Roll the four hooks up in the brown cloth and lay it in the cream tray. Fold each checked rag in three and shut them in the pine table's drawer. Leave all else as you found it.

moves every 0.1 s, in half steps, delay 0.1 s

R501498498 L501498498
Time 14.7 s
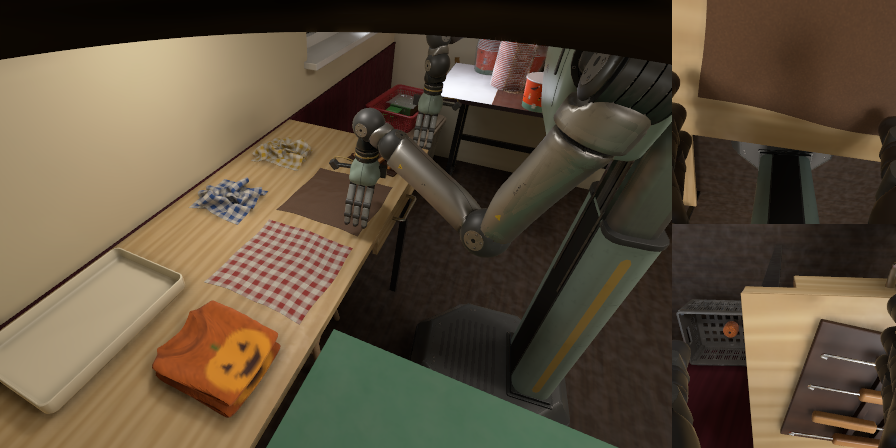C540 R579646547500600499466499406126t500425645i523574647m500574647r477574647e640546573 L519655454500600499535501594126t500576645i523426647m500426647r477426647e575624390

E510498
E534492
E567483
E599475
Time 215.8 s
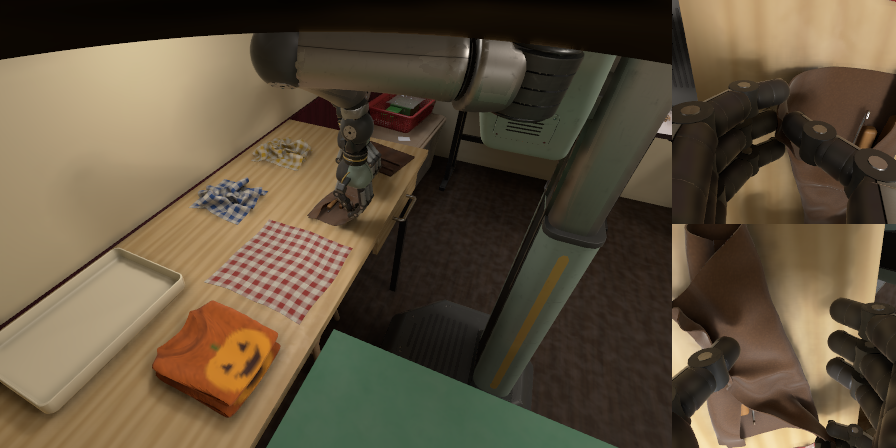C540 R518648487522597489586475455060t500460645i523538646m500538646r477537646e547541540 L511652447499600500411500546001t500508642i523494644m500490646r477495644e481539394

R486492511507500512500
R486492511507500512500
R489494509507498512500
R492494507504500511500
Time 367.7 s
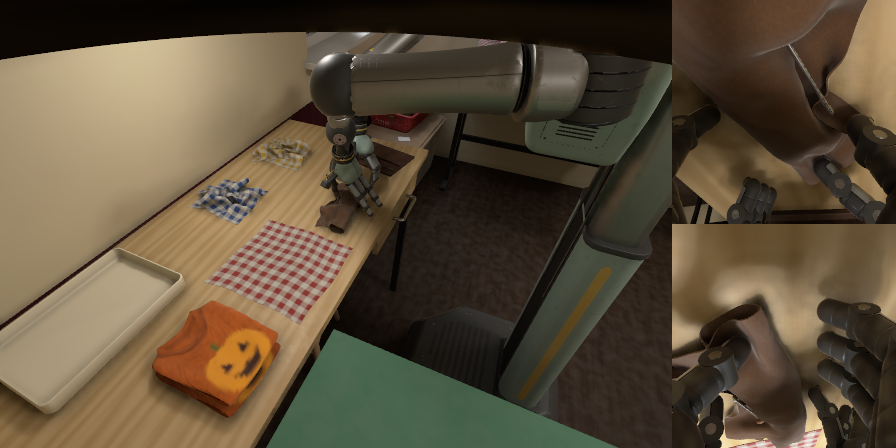C540 R520659491509594466593479469044t500468645i523530647m500530647r477531647e571549539 L509661474511598518426496568086t500553645i523397629m500449646r477400631e502552397

L502500492501516502500
L503500489500514500500
L503498489500514500500
L501498490500514500500
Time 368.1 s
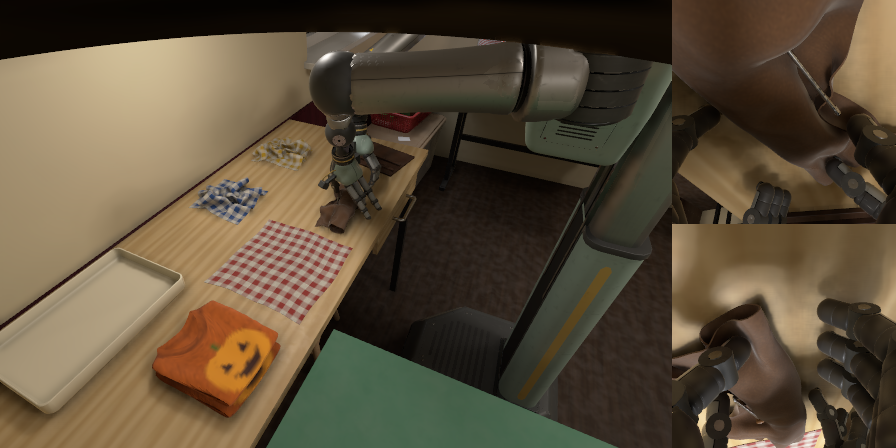C540 R520659491509594466593479469044t500468645i523530647m500530647r477531647e571549539 L509661472513598517434496575086t500553645i523397629m500449646r477400631e502551396

L501498490500510500500
L499498491500506500500
L499500491
Rt500497500 L499500491500502500500
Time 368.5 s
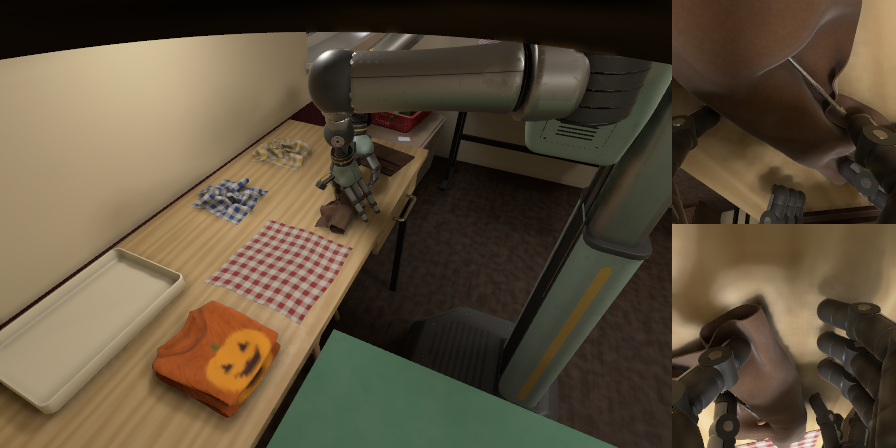C540 R520659491509594466593479469044t500468645i523530647m500530647r477531647e571549539 L509661470514598516440496580086t500553645i523397629m500449646r477400631e501551395

L501500490
L499498491500502500500
L498498489
L498498489500502500500
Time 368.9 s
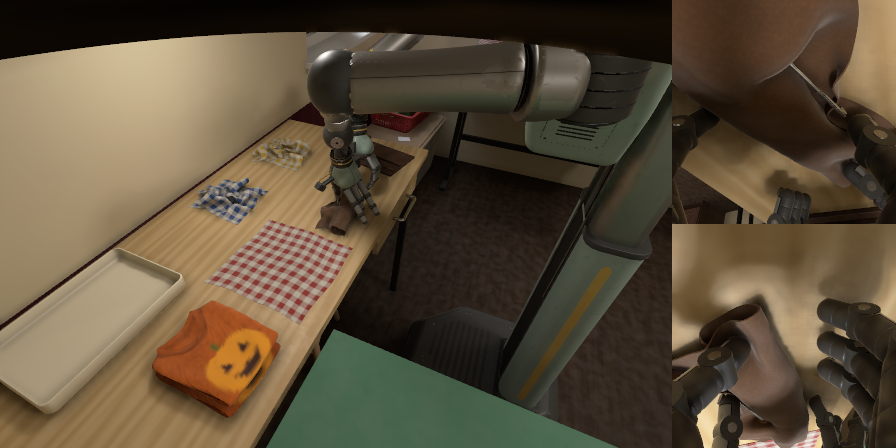C540 R520659491510594466593479469045t500468645i523530647m500530647r477531647e571549539 L509661468514598516441496580086t500553645i523397629m500449646r477400631e501550394

L500500488500502500500
L500500488500502500500
L498498489500502500500e499494498
Rt500498501 L499498491500504500500e499492503
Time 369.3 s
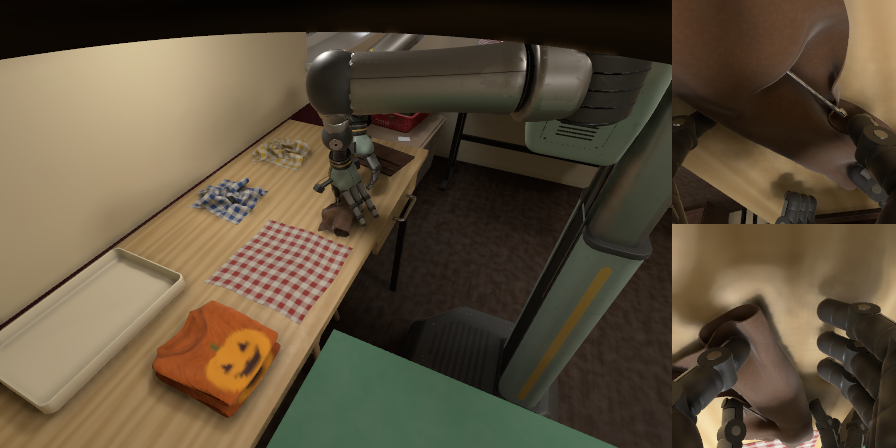C540 R520659491510594466593479469045t500468645i523530647m500530647r477531647e571549539 L508662466515598516442496581087t500553645i523397629m500449646r477400631e501549392

L500498493
L499498491500502500500
L499498491500502500500
L500500493
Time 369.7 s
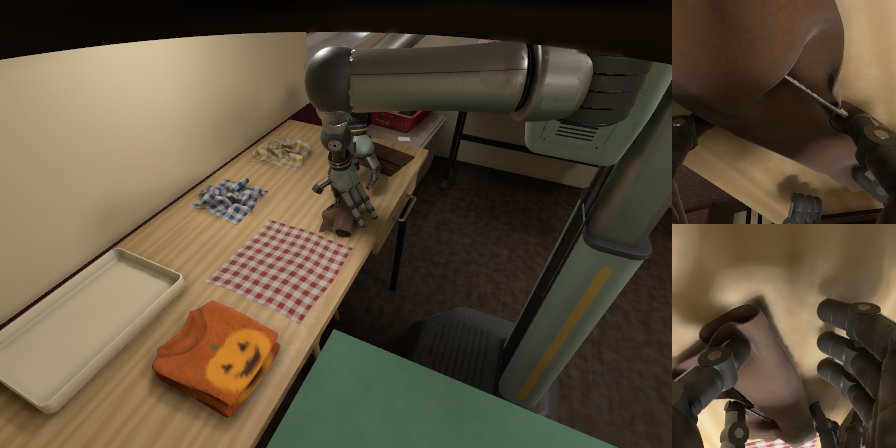C540 R520659491509594466593479469045t500468645i523530647m500530647r477531647e571549539 L508661464515598516444496583087t500554645i523397629m500449646r477400631e500548391

L500500496
Lt500498500
hold
hold
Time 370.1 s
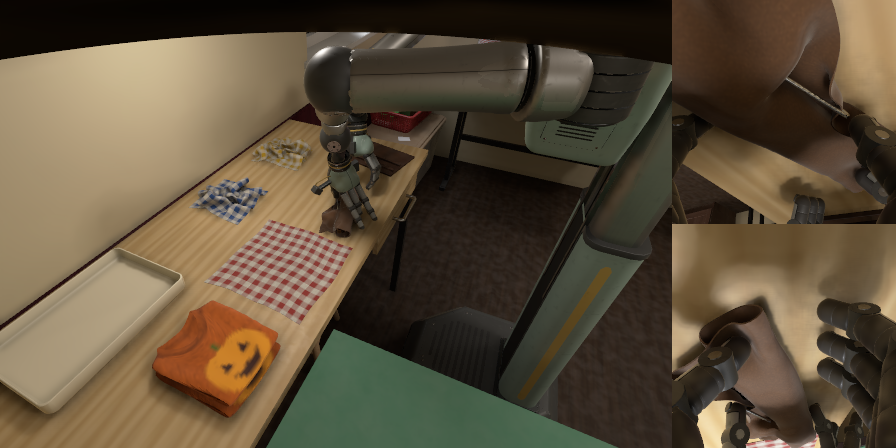C540 R520659491509594466593479469045t500468645i523530647m500530647r477531647e571549539 L508661464515598515444496583088t500554645i523397629m500449646r477400631e500549391

hold
hold
hold
Rt500497501 L502498499t500499501
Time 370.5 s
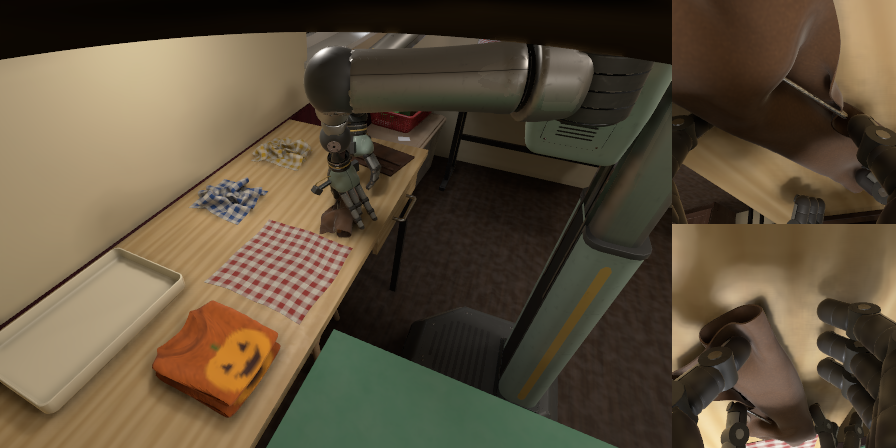C540 R520659491509594466593479469045t500468645i523530647m500530647r477531647e571549539 L508661464515598515444496583087t500553645i523397629m500449646r477400631e500549391

hold
hold
Lt500498500
hold
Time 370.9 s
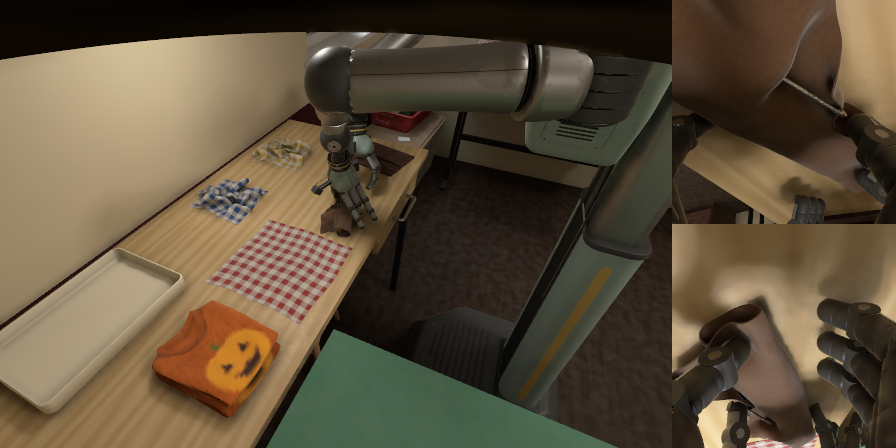C540 R520659491509594466593479469045t500468645i523530647m500530647r477531647e571549539 L508661464515598515444496583087t500553645i523397629m500449646r477400631e500549391

Lm500499501
Lt500499500
hold
Lm500501500
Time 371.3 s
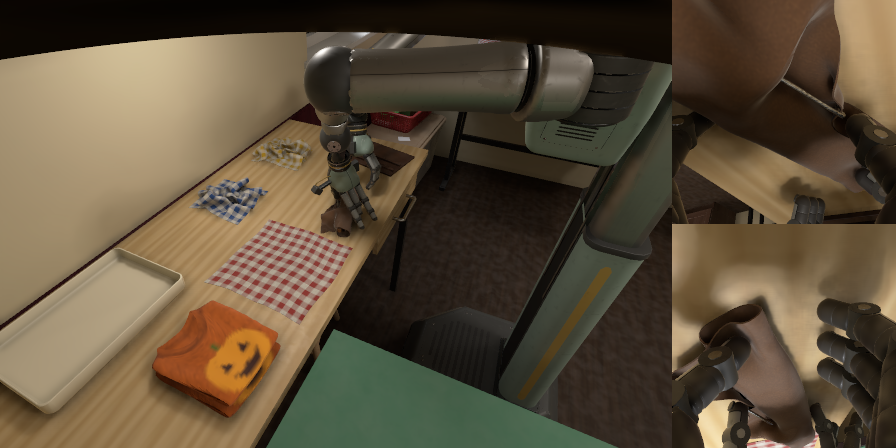C540 R520659491509594466593479469045t500468645i523530647m500530647r477531647e571549539 L508661464515598515444496583087t500552645i523397629m500447647r477400631e500548391

Lt500498500i500501501m500503500r500498498
Lt500493500i500504504m500510500r500500499
Rt500497500 Lt500489500i500506505m500516500r500503503
Li500506505r500506505
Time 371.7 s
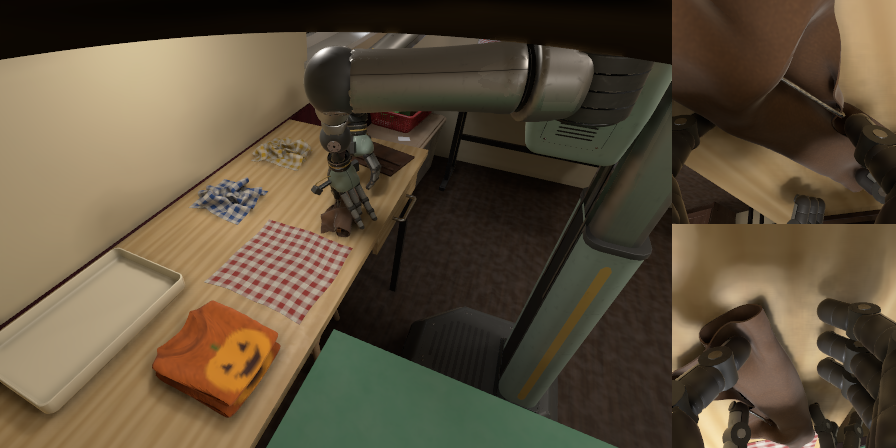C540 R520659491509594466593479469045t500468645i523530647m500530647r477531647e571549539 L508661464515598515444496583081t500550645i523399630m500452647r477402633e500548391

Li500506505m500508500r500506505
Li500506505m500503499
Lt500495499i500506505r500503502
Li500502501m500500499r500499499
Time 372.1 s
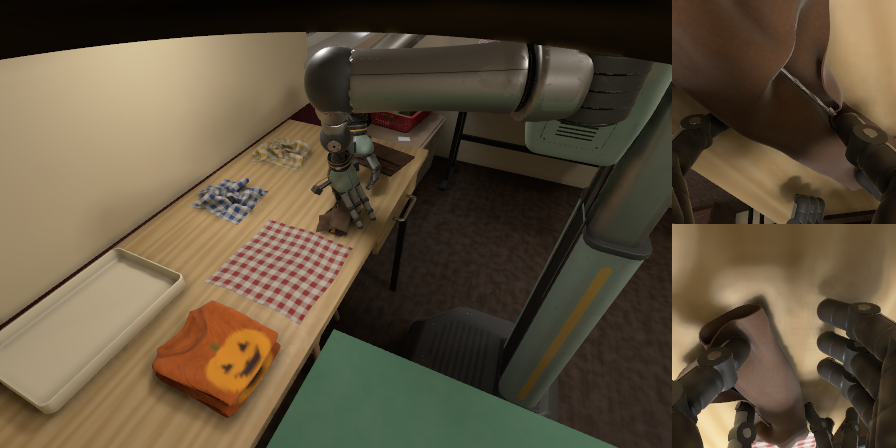C540 R520659491510594466593479469045t500468645i523530647m500530647r477531647e571549539 L508661464515598515444496583066t500544645i523407637m500460647r477408638e500548391

Lt500495500i500498499m500501500r500497498
Rt500498501 Li500496497
Li500498498m500501500r500498498
Li500498498r500496497
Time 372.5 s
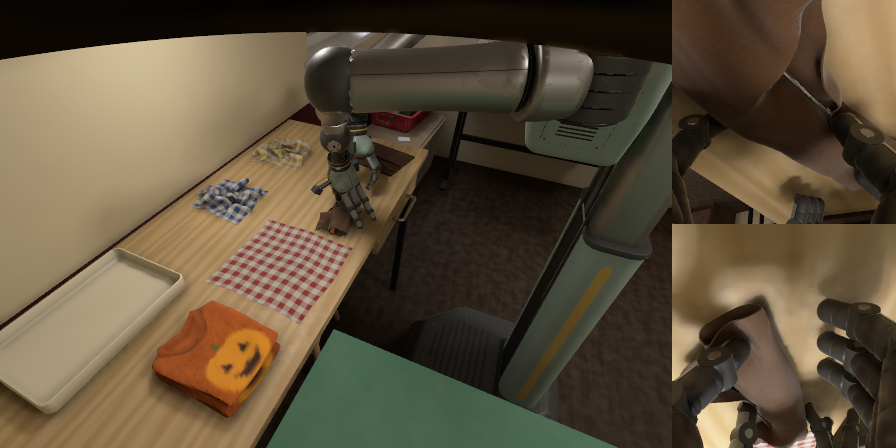C540 R520659491510594466593479469045t500468645i523530647m500530647r477531647e571549539 L508661464515598516444496583065t500542645i523405636m500460647r477405636e500548391

Li500497498r500496496
Lm500500499r500494495
Lt500498500i500497498r500495496
Li500499499r500495496
Li500497498m500500501
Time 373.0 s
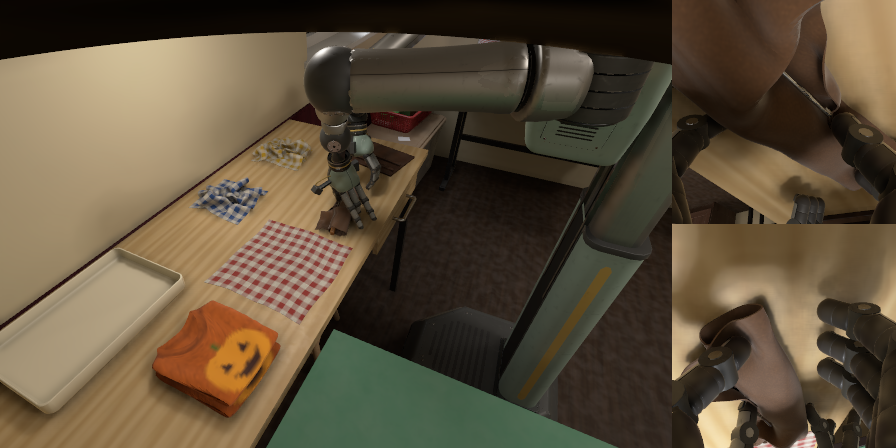C540 R520659491509594466593479469044t500468645i523530647m500530647r477531647e571549539 L508661464515598516444496583065t500542645i523402633m500459646r477403634e500548391

Lm500500501
hold
Lr500499499
hold
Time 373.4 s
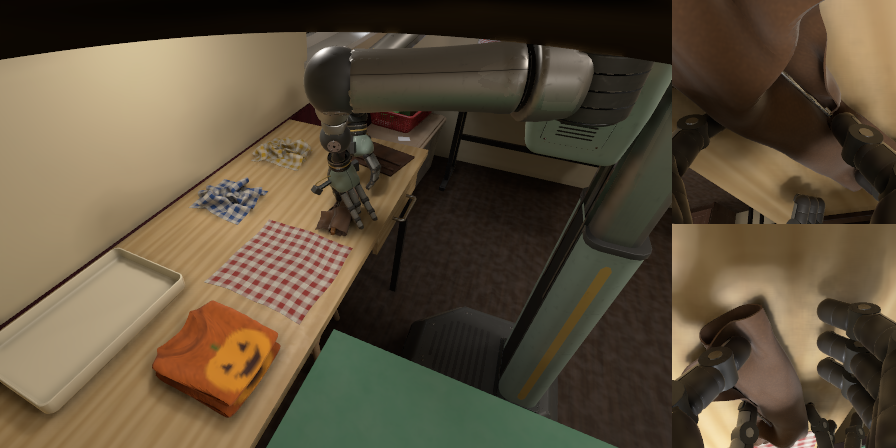C540 R520659491509594466593479469044t500468645i523530647m500530647r477531647e571549539 L508661464515598515444496583066t500542645i523401632m500458647r477400632e500548391

Li500498498
Rt500497500
hold
hold
hold
hold
hold
hold
hold
Rt500498501
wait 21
Rt500497501
hold
hold
hold
hold
hold
hold
hold
hold
L501500497
L501500495
hold
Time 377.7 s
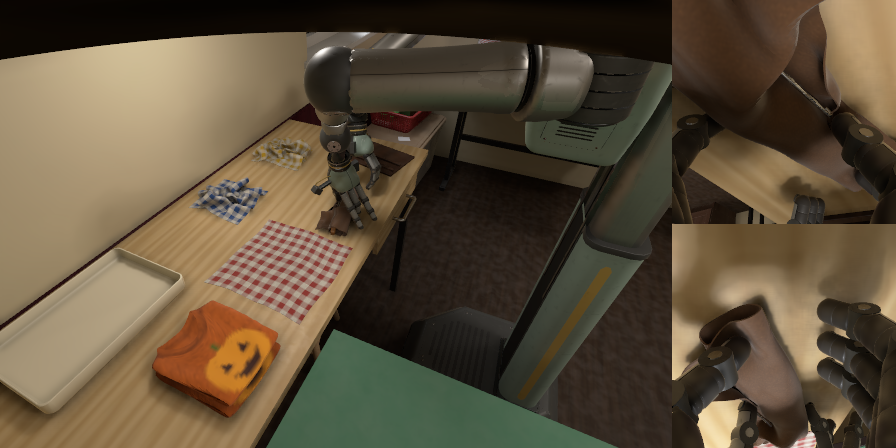C540 R520659491509594466593479469045t500468645i523530647m500530647r477531647e571549539 L508661464515598516444496583066t500542645i523402633m500458647r477401632e500548391

L500498493
L502498492
L502500492
Rt500498500 L502500492
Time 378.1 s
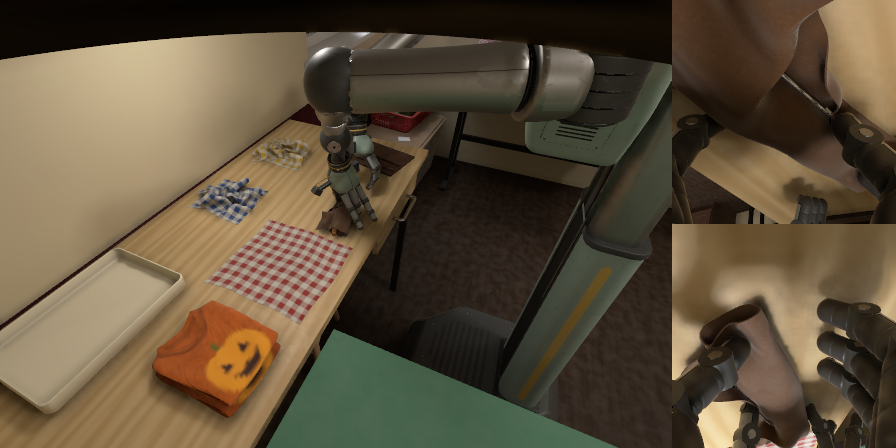C540 R520659491509594466593479469045t500468645i523530647m500530647r477531647e571549539 L508661462515598515444496583066t500542645i523402633m500458647r477401632e500548389

L502500492
L499498491
L499498491500498500500
L502498492
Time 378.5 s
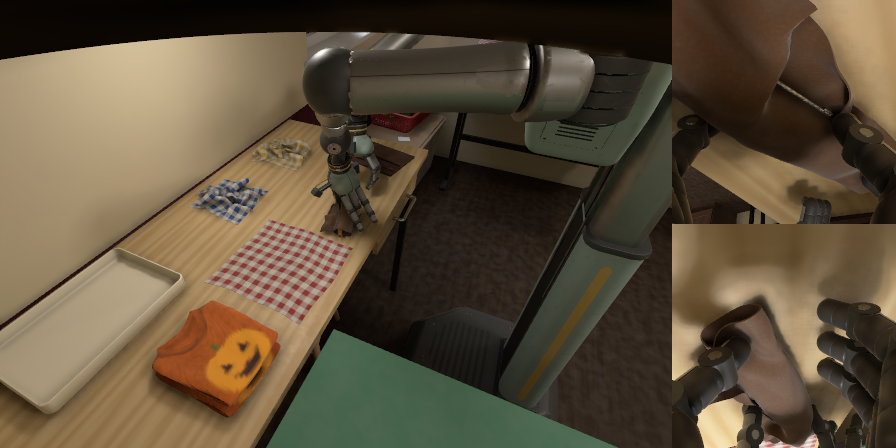C540 R520659491510594466593479469045t500468645i523530647m500530647r477531647e571549539 L508661461515598516444496583066t500542645i523402633m500458647r477401632e500548388

L502500492
L500500493
L502498496
L502498496
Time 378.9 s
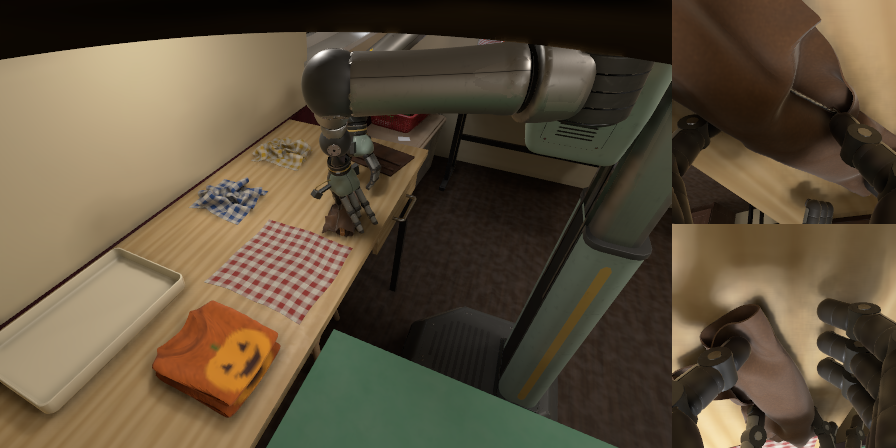C540 R520659491510594466593479469045t500468645i523530647m500530647r477531647e571549539 L508662459515598516444496582064t500541645i523402633m500459647r477401632e500548387

hold
L501500497
hold
hold
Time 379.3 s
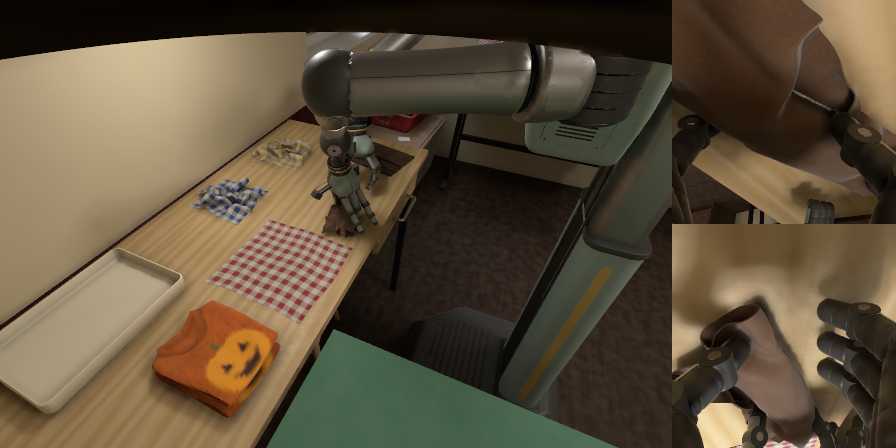C540 R520659491510594466593479469045t500468645i523530647m500530647r477531647e571549539 L508662459515598516444496582064t500541645i523402633m500459647r477401632e500548386

L502498499
hold
hold
hold
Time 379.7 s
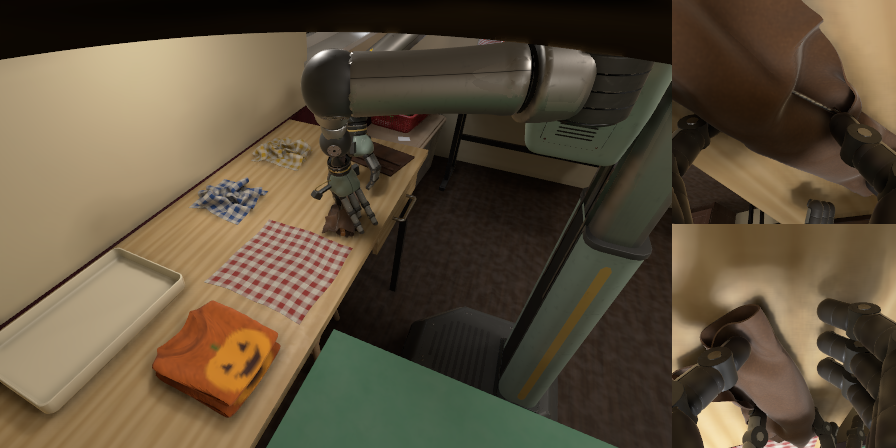C540 R520659491510594466593479469045t500468645i523530647m500530647r477531647e571549539 L508662459515598516444496582064t500541645i523402633m500459647r477401632e500548386

hold
hold
hold
hold
hold
hold
hold
Rt500498501
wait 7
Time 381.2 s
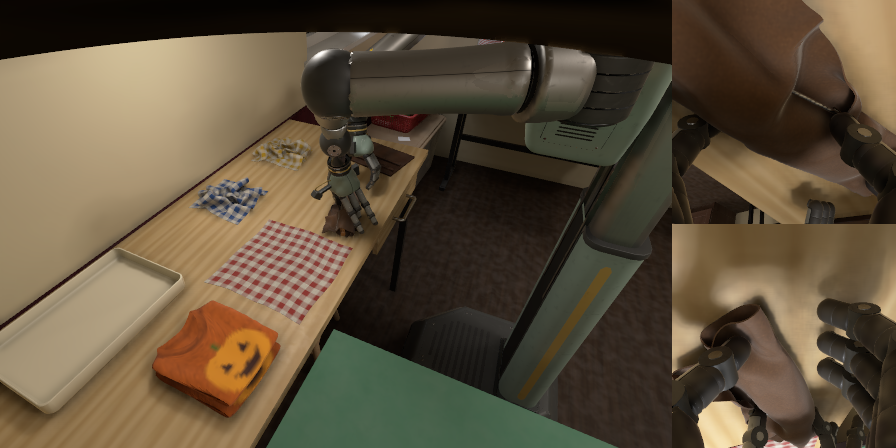C540 R520659491509594466593479469045t500468645i523530647m500530647r477531647e571549539 L508662459515598516444496582064t500541645i523402633m500459647r477401632e500548386

hold
Rt500498500
hold
hold
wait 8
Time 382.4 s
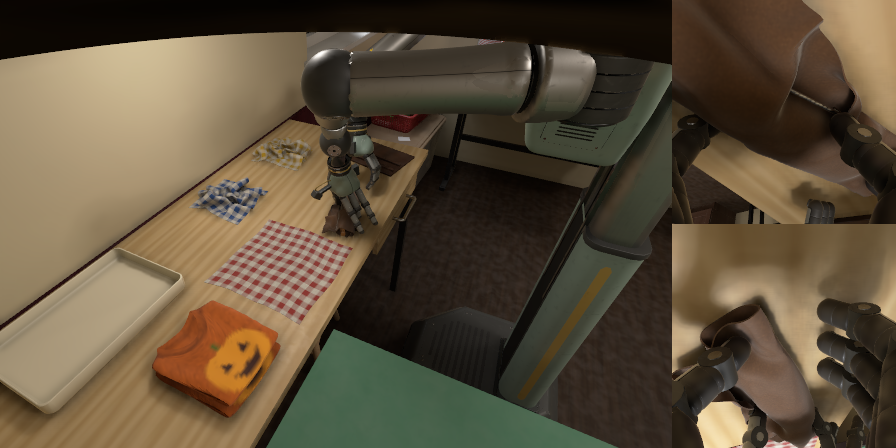C540 R520659491510594466593479469045t500468645i523530647m500530647r477531647e571549539 L508662459515598516444496582064t500541645i523402633m500459647r477401632e500548386

hold
hold
hold
hold
hold
Rt500498501
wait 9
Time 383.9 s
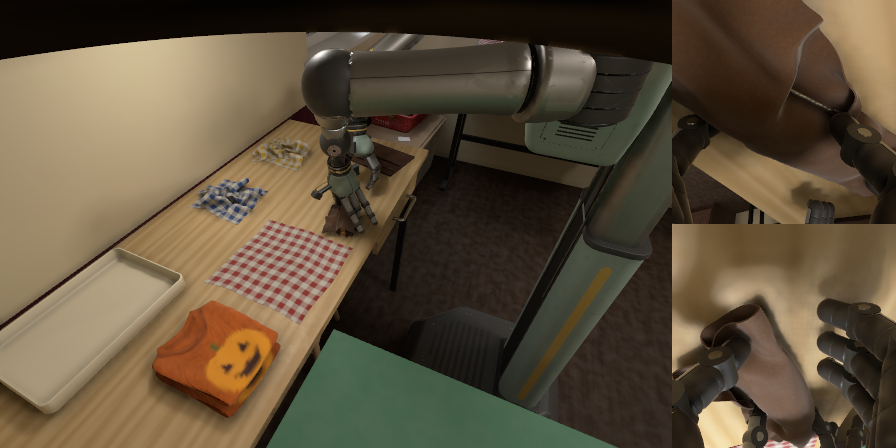C540 R520659491510594466593479469045t500468645i523530647m500530647r477531647e571549539 L508662459515598516444496582064t500541645i523402633m500459647r477401632e500548386

hold
hold
hold
hold
Rt500497500
hold
hold
hold
Rt500498500
hold
hold
hold
hold
Rt500498501
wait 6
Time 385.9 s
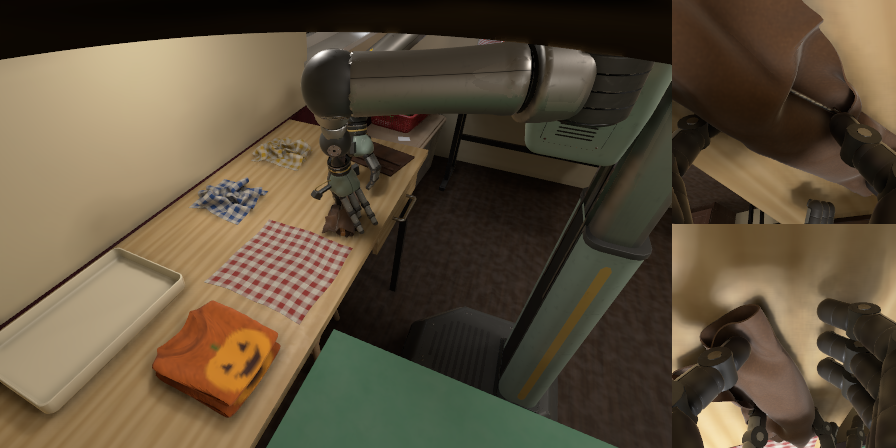C540 R520659491510594466593479469045t500468645i523530647m500530647r477531647e571549539 L508662459515598516444496582064t500541645i523402633m500459647r477401632e500548386

hold
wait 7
L502498496
L501498495
L501500495
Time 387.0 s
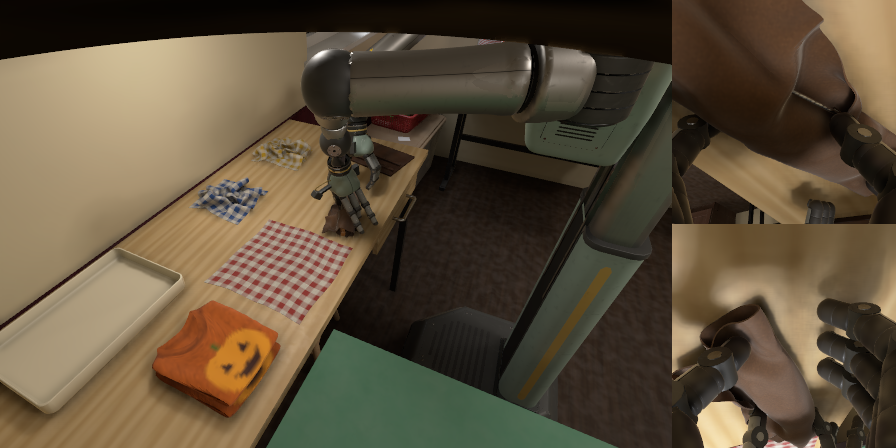C540 R520659491510594466593479469045t500468645i523530647m500530647r477531647e571549539 L508661459515598516444496582064t500541645i523402633m500459647r477401632e499548386

L501500495
Rt500499501 L500500493
hold
L501498495
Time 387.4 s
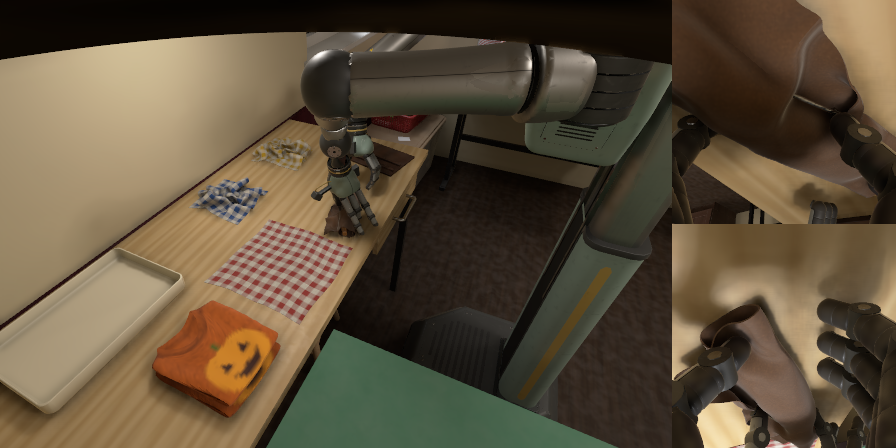C540 R520659491510594466593479469045t500468645i523530647m500530647r477531647e571549539 L508662458515598516444496582065t500541645i523402633m500459647r477401632e499548385

L501498495
Rt500498500 L500500493498498501500
L500500493
L503500494500500500500
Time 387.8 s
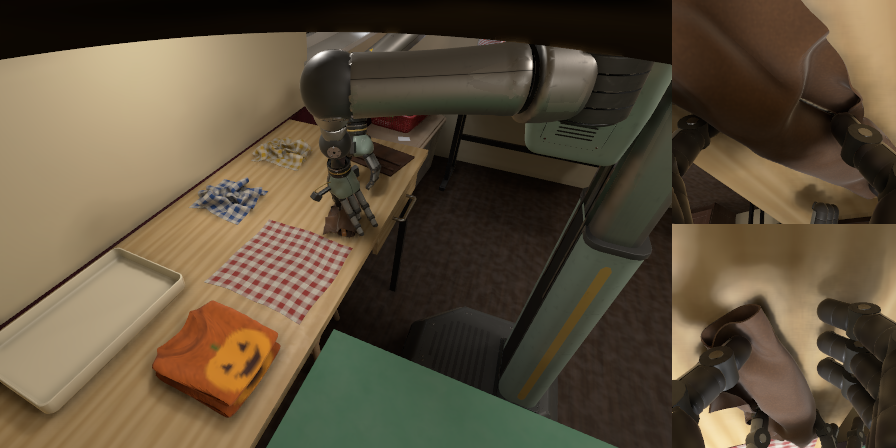C540 R520659491509594466593479469044t500468645i523530647m500530647r477531647e571549539 L508662457515598515443496582065t500541645i523402633m500459647r477401632e499548384

L503500494
hold
hold
hold
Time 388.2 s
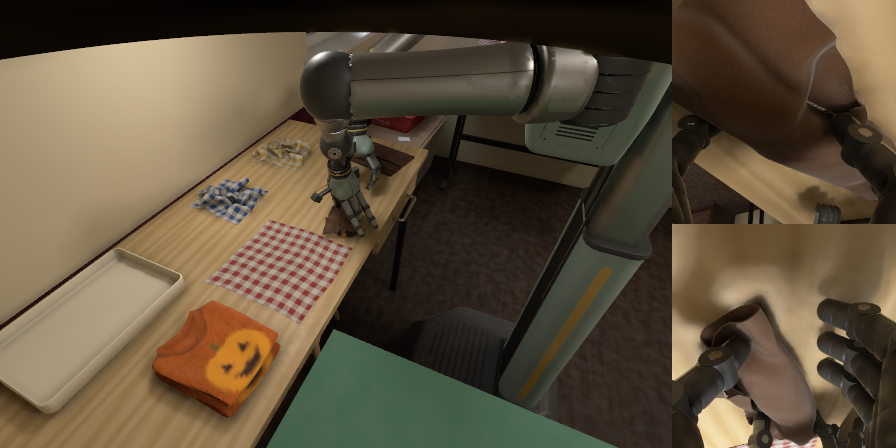C540 R520659491510594466593479469045t500468645i523530647m500530647r477531647e571549539 L508662456515598516443495582065t500541645i523402633m500459647r477401632e499548383

hold
hold
hold
Rt500498500 L501500502
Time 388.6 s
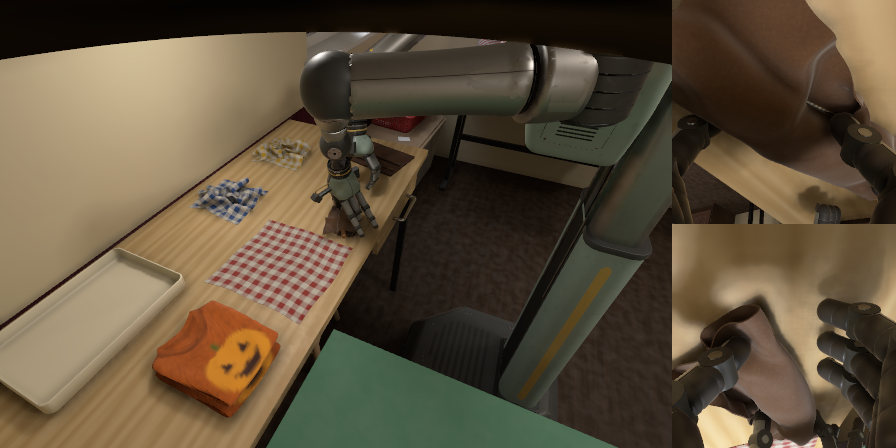C540 R520659491510594466593479469045t500468645i523530647m500530647r477531647e571549539 L508662456515598516443495582064t500541645i523402633m500459647r477401632e499548383

hold
L502500499
hold
Rt500498501
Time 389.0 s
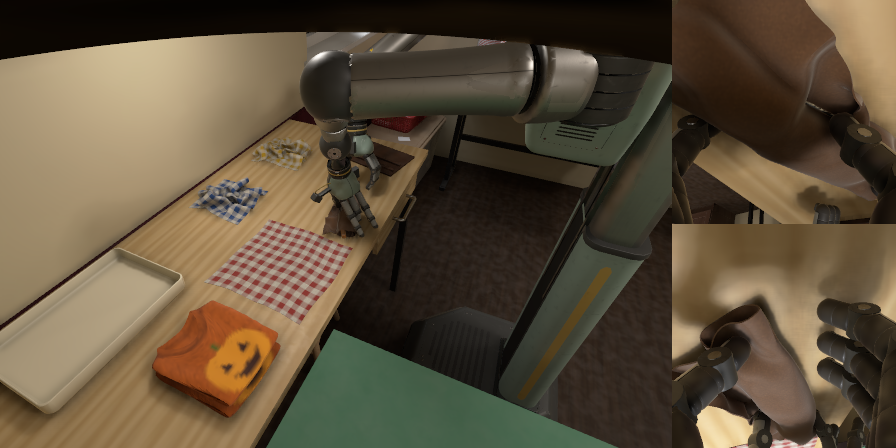C540 R520659491510594466593479469045t500468645i523530647m500530647r477531647e571549539 L508662456515598516443495582064t500540645i523402633m500459647r477401632e499548383

hold
hold
hold
Li500496496r500497498
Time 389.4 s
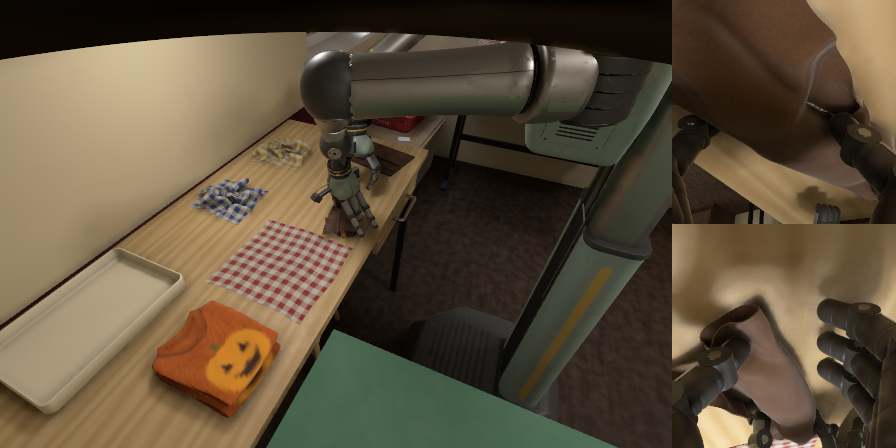C540 R520659491510594466593479469045t500468645i523530647m500530647r477531647e571549539 L508662456515598516443495582064t500540645i523402633m500459647r477401632e499548383

Lt500504500m500497500r500497497
Lt500511500i500497498m500491500
Lt500515500m500488500
Lt500514500i500496496
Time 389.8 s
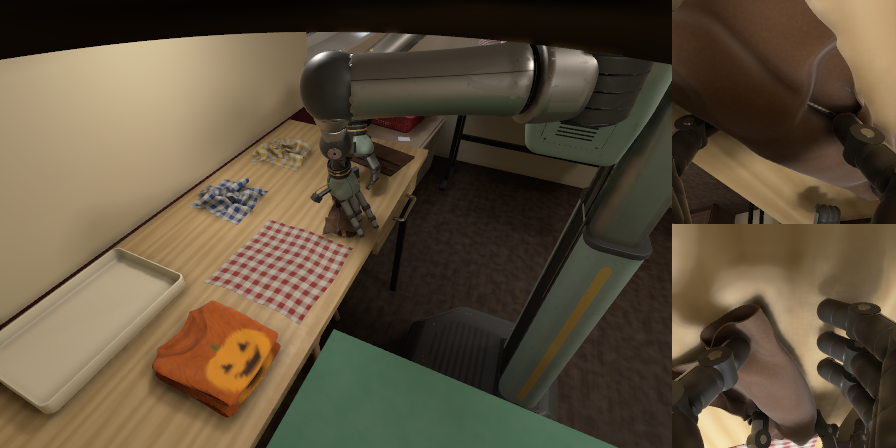C540 R520659491510594466593479469045t500468645i523530647m500530647r477531647e571549539 L508662456515598516443495582073t500545645i523401632m500454647r477398630e499548383

Lt500512499
Lt500508499
Lt500506499
Lt500499500
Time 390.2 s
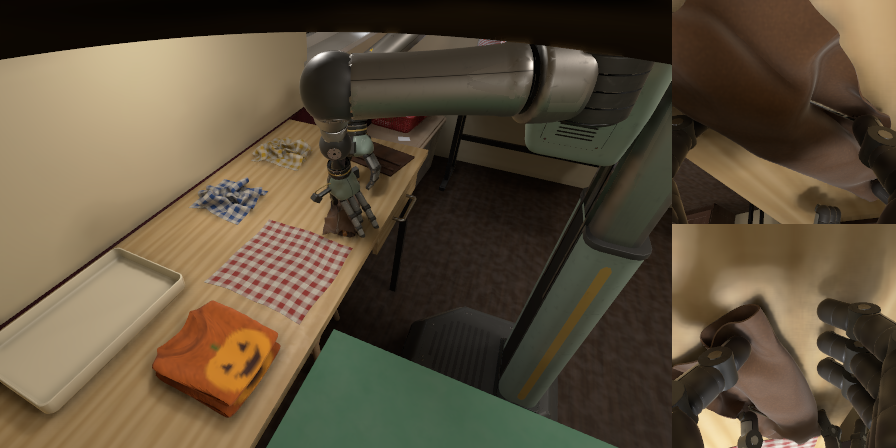C540 R520659491510594466593479469045t500468645i523530647m500530647r477531647e571549539 L508662456515598515443496582093t500558645i523398629m500447647r477398629e499548384

hold
Lt500499501m500497500
hold
L502496499t500501500
Lt500502500m500497500
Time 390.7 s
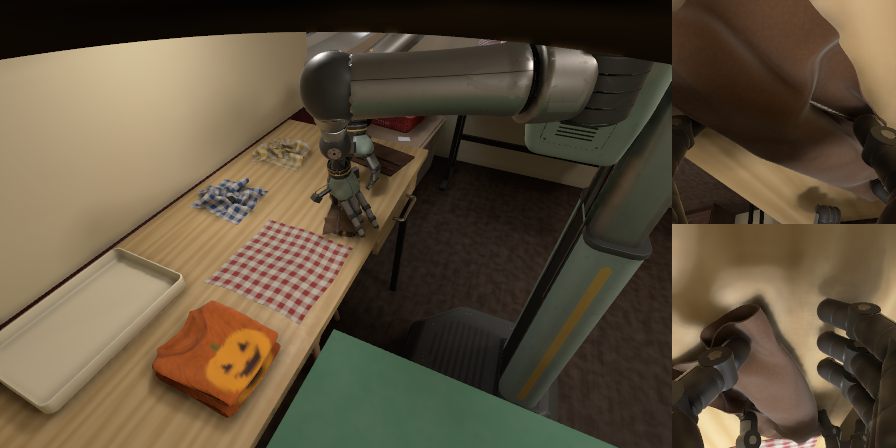C540 R520659491510594466593479469045t500468645i523530647m500530647r477531647e571549539 L508662456515598515443496582095t500558645i523398629m500445647r477398629e499548384

L500494500
L502492499
Rt500498500 L502486499
L501480497
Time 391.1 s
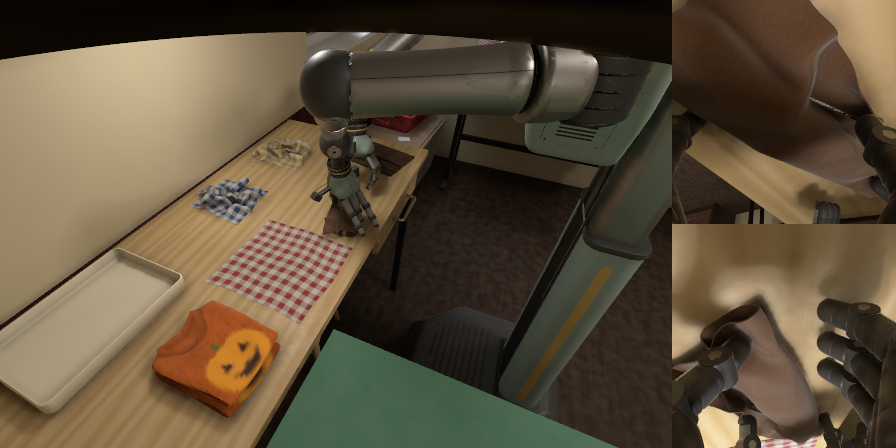C540 R520659491510594466593479469045t500468645i523530647m500530647r477531647e571549539 L508660456515598515443496582099t500559645i523398629m500443647r477398629e499547383

L499476498
L501476497
L500478496
L499480494
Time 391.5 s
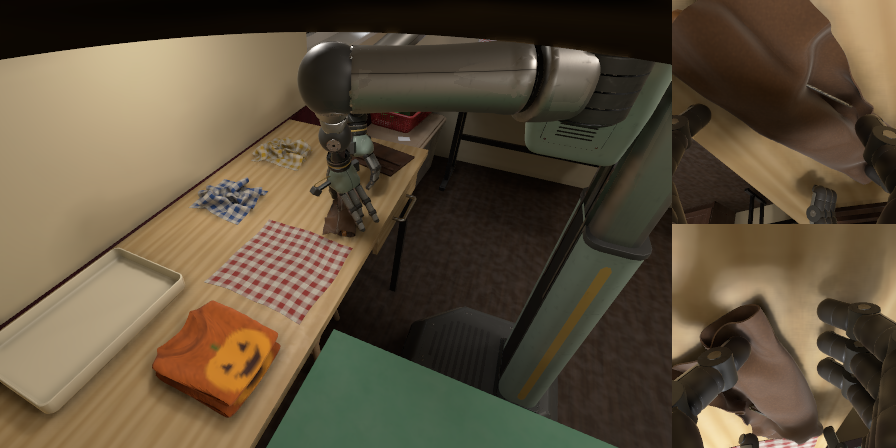C540 R520659491510594466593479469045t500468645i523530647m500530647r477531647e571549539 L507655455515598516443496582099t500559645i523398629m500442647r477398629e499544381

L499484494500498500500t500498500m500501500
L500490493500488500500t500496500m500502500
L500494488502478499500t500499500m500499500
L500496484501474497500t500497500m500502500
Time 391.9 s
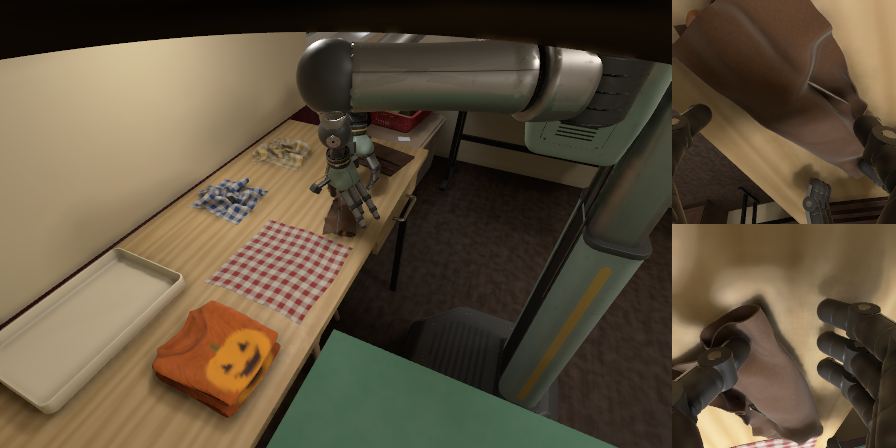C540 R520659491510594466593479469045t500468645i523530647m500530647r477531647e571549539 L507653453514598517436496577096t500557645i523398629m500443647r477398629e499543377

L498496480501476497500t500497500m500504500
L497496476499476498500m500503500
Rt500498501 L498496473499476498500t500497500m500504500
L498496469502474499500t500497500m500504500
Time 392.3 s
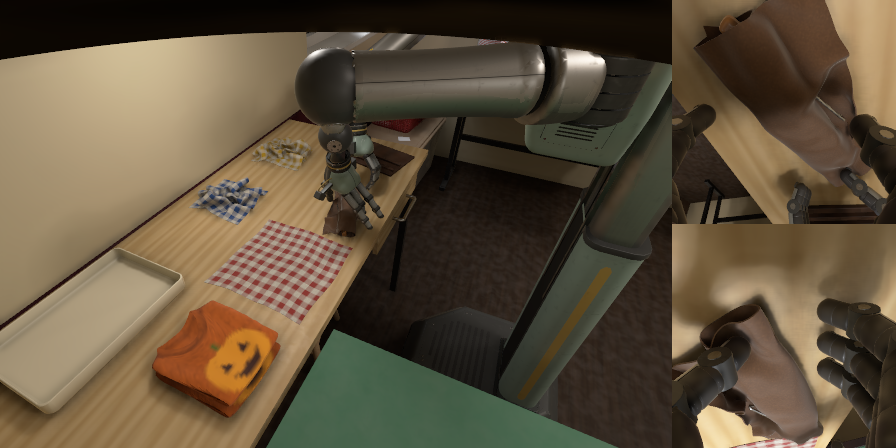C540 R520659491510594466593479469045t500468645i523530647m500530647r477531647e571549539 L506652449512597519424497565091t500555645i523398629m500446647r477398629e499544372

L500496468502476499500
L497496467499476498500t500497500m500504500e503498470
L498496469499476498500m500504500e504496467
Re494502494 L497498467501474497500t500497500m500504500e506500464
